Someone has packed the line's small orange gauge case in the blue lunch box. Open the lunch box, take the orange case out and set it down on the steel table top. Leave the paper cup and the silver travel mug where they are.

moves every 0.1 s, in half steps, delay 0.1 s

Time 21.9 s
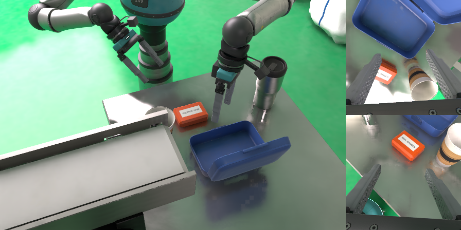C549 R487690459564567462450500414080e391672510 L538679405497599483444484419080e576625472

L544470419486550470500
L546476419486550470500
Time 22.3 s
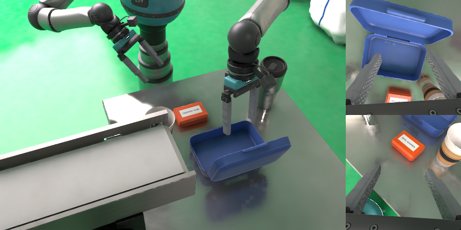C549 R486690459564567462450500414080e391672510 L547674388509596472415493447080e569619466

L531484444490534480500
L519490463493524485500
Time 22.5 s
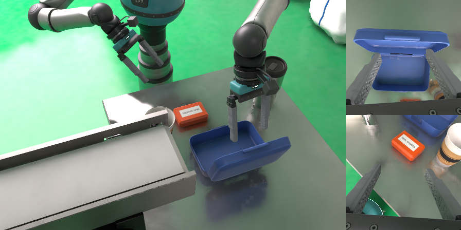C549 R486690459564567462450500414080e391672510 L551672381512594468409498459080e566618464

L508494482
L503498493
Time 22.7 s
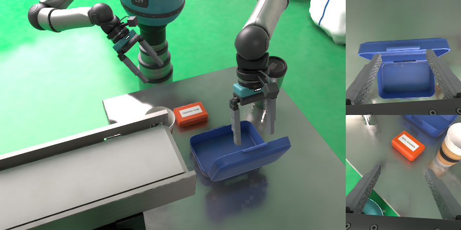C549 R486690459564567462450500414080e391672510 L552671379514593465407500464080e565618464

hold
hold
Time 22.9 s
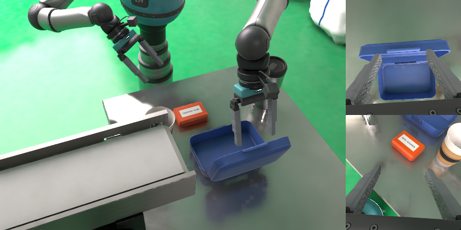C549 R487690459564567462450500414080e391672510 L552671379513593465407500464080e565618464

L503512495
L506522491500502500500
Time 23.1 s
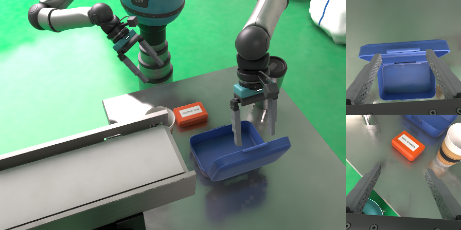C549 R486690459564567462450500414080e391672510 L552672378513593465407500464080e565618463

L505526487
L503522487
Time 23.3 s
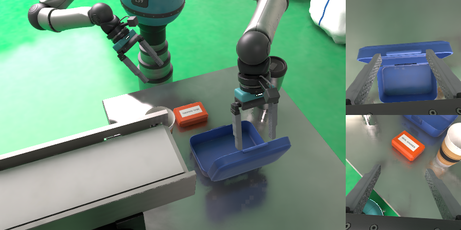C549 R487690459564567462450500414080e391672510 L553675377513593465406500465080e564619462

L503514493
L502506498498500500497
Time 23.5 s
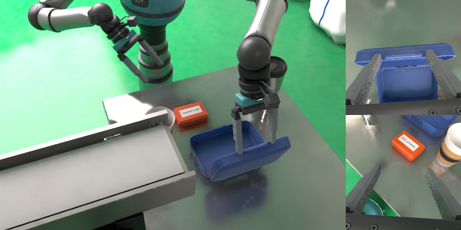C549 R486690459564567462450500414080e391672510 L554676376513593465406500465080e564619462

hold
L500504500500500500497
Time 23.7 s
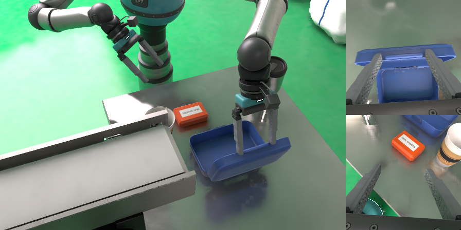C549 R487690459564567462450500414080e391672510 L554676376513592464406500465077e564620462

hold
L500504500502500502497
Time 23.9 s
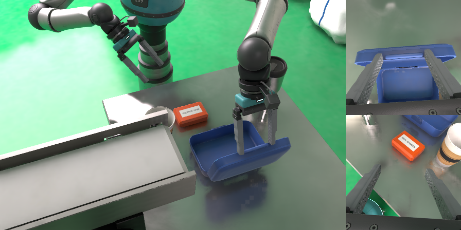C549 R486690459564567462450500414080e391672510 L554676376513592464406500465072e564620462

hold
L500502500500500500497
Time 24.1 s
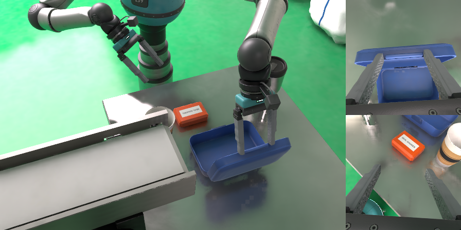C549 R486690459564567462450500414080e391672510 L554676376513593465406500465072e564620462

hold
L500502502500500500497
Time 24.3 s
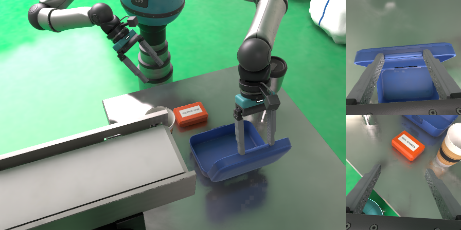C549 R486690459564567462450500414080e391672510 L554676376513593465406500465070e564620462

hold
L498500502
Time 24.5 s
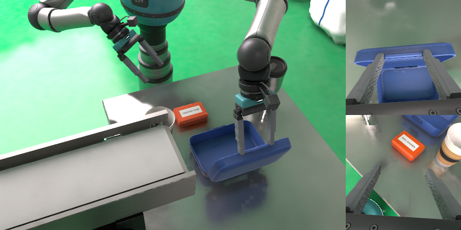C549 R486690459564567462450500414080e391672510 L553676376513593464406500465069e564620462

L495498515498500500500
L491494533496500499500
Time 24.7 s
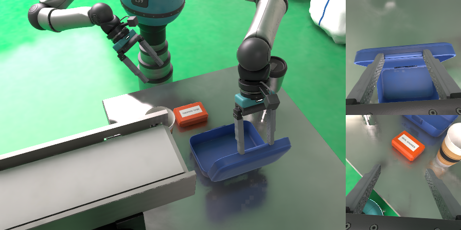C549 R486691459564567462450500414080e391672510 L553676377513592464406500466069e565620463

L483494557495500497500
L476496572493500497500
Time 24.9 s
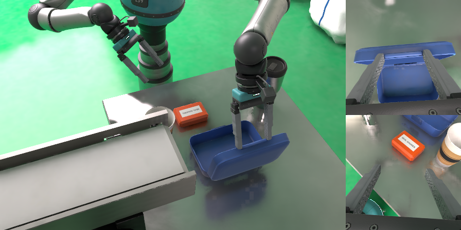C549 R486690459564567462450500414080e391672510 L551675383514591462406500466070e570620467

L472508581493500497500
L472518581493500497500
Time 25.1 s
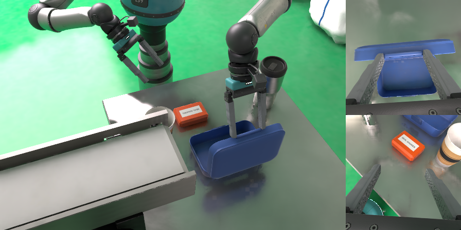C549 R487690459564567462450500414080e391672510 L548675391515590458406500465070e576624472

L472532580493500497500
L475544575493500497500
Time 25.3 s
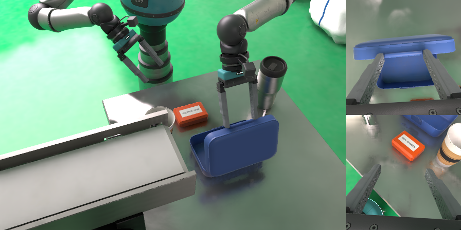C549 R486690459564567462450500414080e391672510 L545678400517588455406500466070e580630476

L476556570494500499500
L477564564494500499500
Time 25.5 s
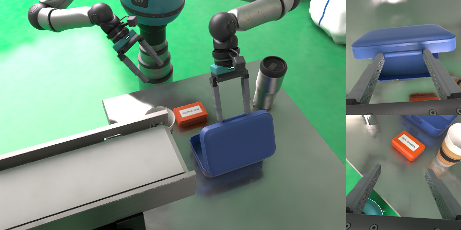C549 R486690459564567462450500414080e391672510 L542683408517586453406500466070e583637479

L479570557493500497500
L482574551493500497500
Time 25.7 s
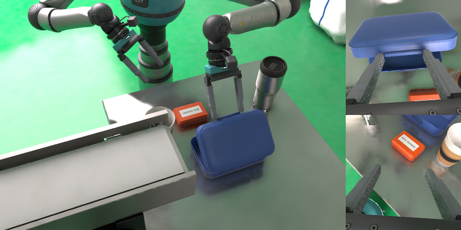C549 R486690459564567462450500414080e391672510 L539692416518584450406500466070e585644481

L486574540493500497500
L489572527493500497500e500504502
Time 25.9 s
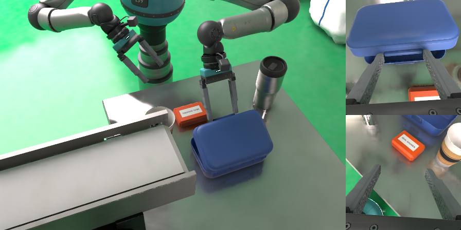C549 R487690459564567462450500414080e391672510 L537700420519583447406500466070e585647483

L493560516495500497500e499490496
L498544509498500498510e496486491
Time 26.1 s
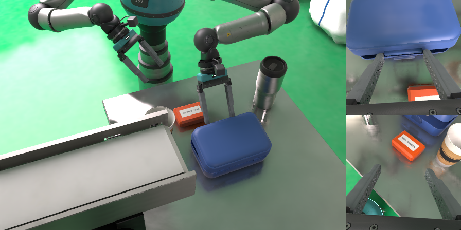C549 R486690459564567462450500414080e391672510 L537705421520582446406500466070e585647482

L498522502
hold
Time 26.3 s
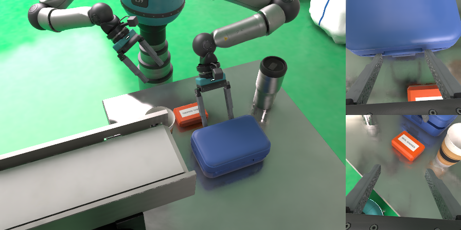C549 R487690459564567462450500414080e391671510 L537708421520581445406500465080e585645481

L500500500
L500496502
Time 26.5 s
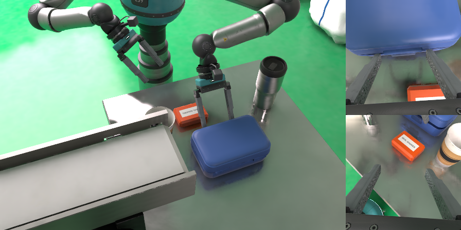C549 R487690459564567462450500414080e391671510 L537708421520581446406500465080e585645481

L499480504
L500462502498500498500
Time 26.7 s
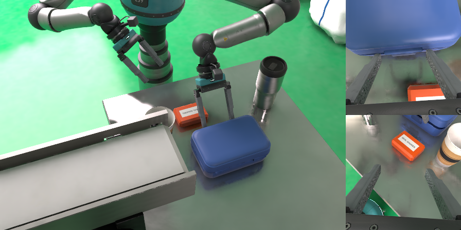C549 R487690459564567462450500414080e391671510 L537706422520582446406500466080e585646482

L508452482
L514456460
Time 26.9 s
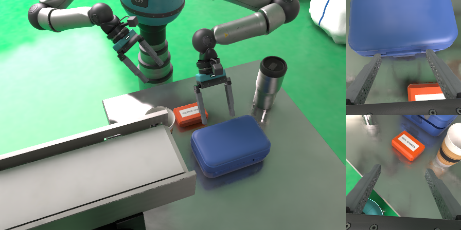C549 R487690459564567462450500414080e391671510 L537701420520581445406500466080e585647483

L516484458
L510514471
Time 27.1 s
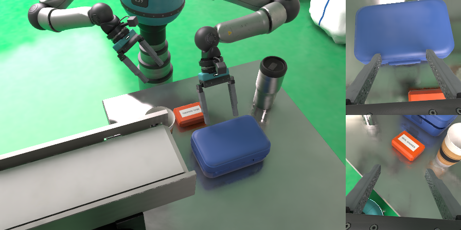C549 R486690459564567462450500414080e391671510 L539699415520581445406500465080e585646482

L505526487
L501524496
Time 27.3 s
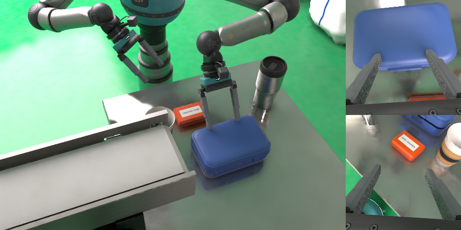C549 R486690459564567462450500414080e391671510 L540701414521580444406500466080e585644481

L502526500
L502528500
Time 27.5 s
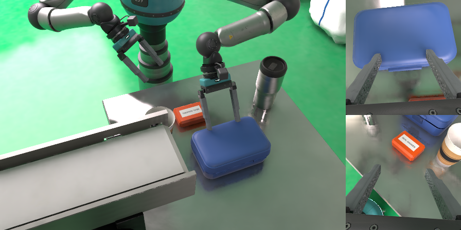C549 R486690459564567462450500414080e391671510 L539702414521580444406500466080e585644481

hold
L502520502
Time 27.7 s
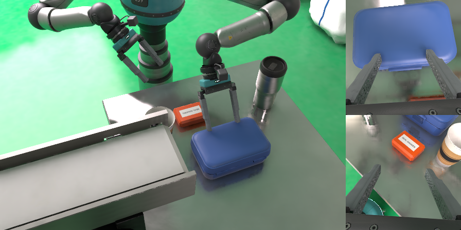C549 R486690459564567462450500414080e391671510 L539702414521580443406500466080e584643481

L501508504
L500492510
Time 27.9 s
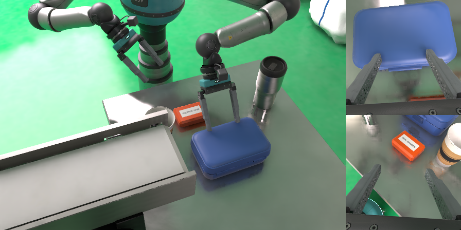C549 R486691459564567462450500414080e391672510 L539702414521580444406500466080e585644481

L495466524505500503500
L489442533505500503500
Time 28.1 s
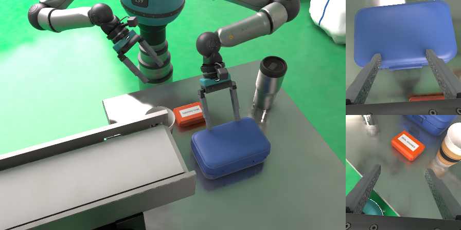C549 R487691459564567462450500414080e391672510 L539699416520581445406500466080e585646482

L484442542507500503500
L483450546509500502500
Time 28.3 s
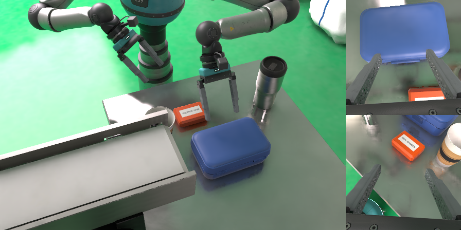C549 R486690459564567462450500414080e391671510 L537692420519583447406500466080e585647483

L486464540507500503500
L489476527504500501500
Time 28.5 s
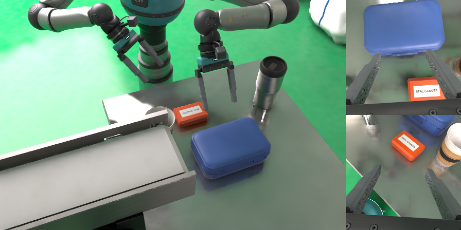C549 R486690459564567462450500414080e391671510 L536688425518584449406500466080e585647483

L495490513
hold
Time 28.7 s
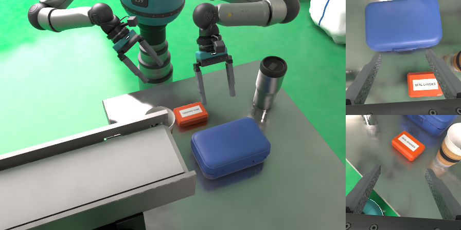C549 R486690459564567462450500414080e391671510 L535686426518585450406500466080e585646482

hold
hold
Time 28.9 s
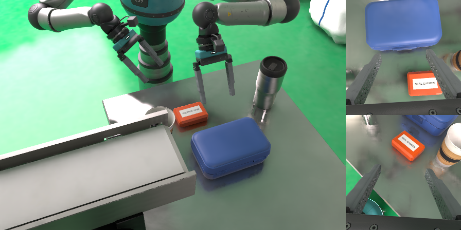C549 R487690459564567462450500414080e391671510 L535686426518585450406500466080e585646482

hold
hold
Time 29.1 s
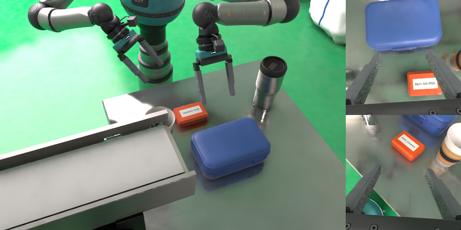C549 R486690459564567462450500414080e391671510 L535686426518585450406500466080e585646482

hold
hold
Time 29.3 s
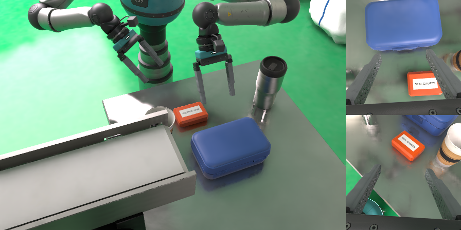C549 R487690459564567462450500414080e391671510 L535686426518585450406500466080e585646482

hold
hold
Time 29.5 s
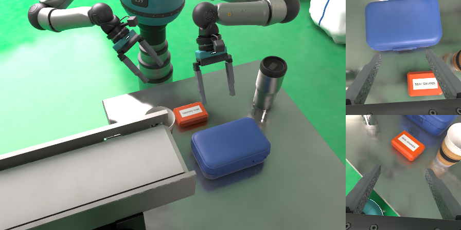C549 R486690459564567462450500414080e391671510 L535686426518585450406500466080e585646482

done
